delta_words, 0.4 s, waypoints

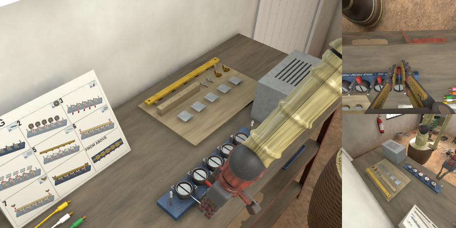R 106 844 536, -22 96 20, -68 0 -73, 12. Base. Camera 1740, 0 67 74, 100 0 0

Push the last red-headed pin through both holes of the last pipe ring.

R left 7 away 7 close 5 B500500500
